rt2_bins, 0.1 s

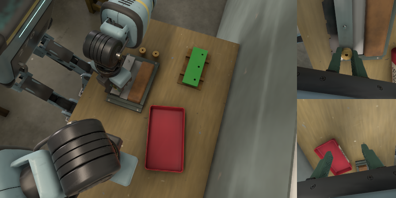R 517 -287 201, 0 0 -100, -100 0 0, 66. L 406 -60 57, -1 0 -100, 96 -29 0, 22. Base. Camera 597 -279 663, -12 32 -94, 94 33 0

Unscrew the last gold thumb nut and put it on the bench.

0 128 128 128 128 128 128 101 128 128 133 128 128 128 255 128 128 128
